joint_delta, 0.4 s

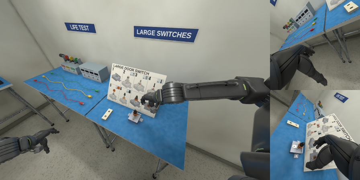R joints 109 59 -110 137 58 -60 63, 449 -146 172, 5 0 -100, 91 42 4, 55, tips 13 5 104, 20 73 105, 5 73 105, -9 33 56, -18 33 50. L joints -10 103 -27 123 32 -27 73, 416 387 36, 0 0 -100, -100 0 0, 81, tips 13 10 103, 18 -89 104, 3 -90 105, -11 -90 102, -24 -88 86. Torso joints 730. Base. Head -10 40. Camera 150 -27 565, 75 -13 -65, -17 -99 -1

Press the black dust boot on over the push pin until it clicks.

done
